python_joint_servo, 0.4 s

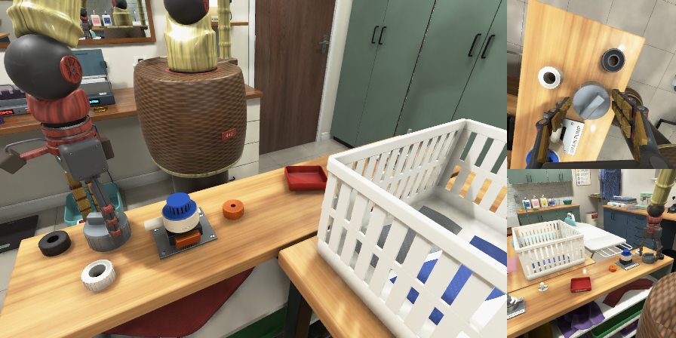R joints 53 28 36 86 0 30 -146, 372 -455 40, 0 1 -100, -100 -3 0, 86. Torso joints 371. Camera 835 -527 391, -60 61 -52, 71 71 1
arm.servo_j([0.930, 0.489, 0.633, 1.502, 0.009, 0.519, -2.542])
arm.gripper.move(0.086)
torso.move(0.371)

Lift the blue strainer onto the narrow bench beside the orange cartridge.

arm.servo_j([0.919, 0.384, 0.593, 1.550, 0.007, 0.617, -2.511])
